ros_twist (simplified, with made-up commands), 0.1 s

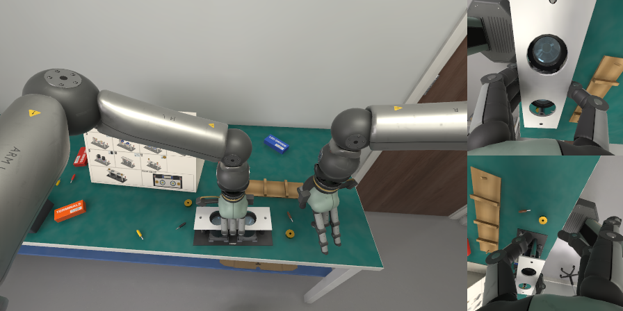R 430 -213 953, 0 0 -100, -94 -34 0, 42, tips 0 -31 145, 23 95 135, 0 29 146, -23 103 129. L 439 0 898, 0 0 -100, 100 0 0, 48, tips 0 37 144, 23 -28 146, 0 -28 146, -23 -29 146. Base. Head 0 48. Camera 135 -2 1529, 67 0 -75, 0 -100 0

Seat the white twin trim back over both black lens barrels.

right_twist: {linear: {x: 0.000, y: 0.000, z: 0.000}, angular: {x: 0.00, y: 0.00, z: 0.00}}
right_gripper: {position: 0.042}
right_thumb: {thumb_x: 0.000, thumb_y: 0.000, thumb_z: 0.000}
right_index: {index_x: 0.000, index_y: 0.000, index_z: 0.000}
right_middle: {middle_x: 0.000, middle_y: 0.000, middle_z: 0.000}
right_ring: {ring_x: 0.000, ring_y: 0.000, ring_z: 0.000}
left_twist: {linear: {x: 0.000, y: 0.001, z: -0.011}, angular: {x: 0.00, y: 0.00, z: 0.00}}
left_gripper: {position: 0.033}
left_thumb: {thumb_x: 0.000, thumb_y: 0.000, thumb_z: 0.000}
left_index: {index_x: 0.000, index_y: 0.000, index_z: 0.000}
left_middle: {middle_x: 0.000, middle_y: 0.000, middle_z: 0.000}
left_ring: {ring_x: 0.000, ring_y: 0.000, ring_z: 0.000}
cmd_vel: {linear: {x: 0.000, y: 0.000}, angular: {z: 0.00}}
head: {pan: 0.00, tilt: 0.00}
